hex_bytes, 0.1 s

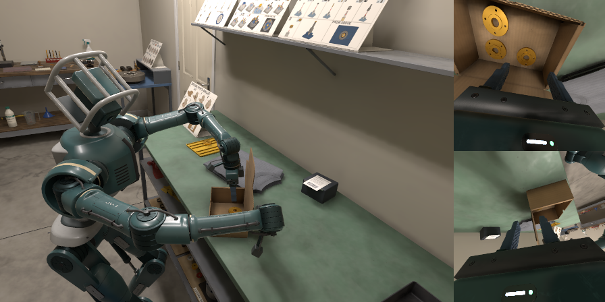R 118 622 720, -6 71 71, -100 -6 -3, 40. L 57 683 980, 12 99 -1, 1 1 100, 78. Base. Camera 781, 2 45 89, 100 -4 0

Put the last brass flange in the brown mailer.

800800800800800800A2983F8FE7AA8008008004A8800800800
